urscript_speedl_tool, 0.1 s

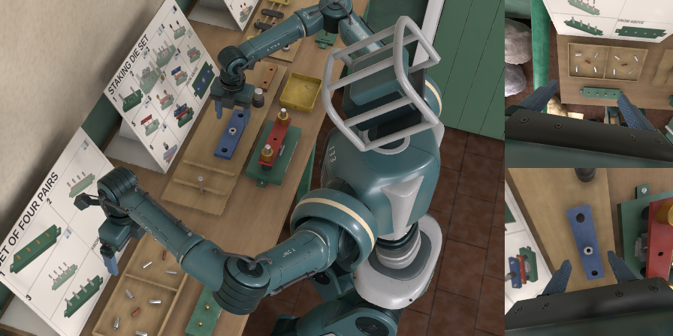R -20 1522 1431, 1 100 -1, 95 -1 -31, 66. L -227 1326 869, 0 100 0, 46 0 89, 110. Base. Camera 1608, 2 77 63, 100 -2 0

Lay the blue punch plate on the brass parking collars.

speedl(in_tool([-0.005, 0.002, 0.015, 0.00, 0.00, 0.00]), a=5) # right
rq_move(101) # right
speedl(in_tool([0.000, 0.000, 0.000, 0.00, 0.00, 0.00]), a=5) # left
rq_move(0) # left
set_base([0.000, 0.000, 0.00])
